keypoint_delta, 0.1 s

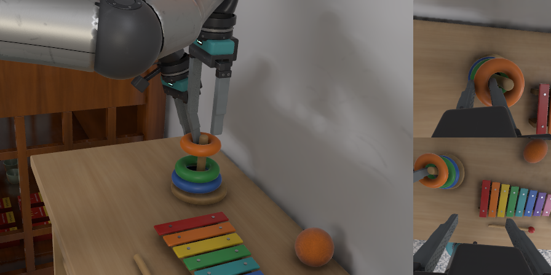R 26 333 780, 0 100 0, 44 0 -90, 80. L 12 457 960, 29 96 3, 56 -14 -82, 23. Camera 569, 4 43 90, 100 -9 0

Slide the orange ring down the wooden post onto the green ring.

R500500500 L500520500488503518512497482
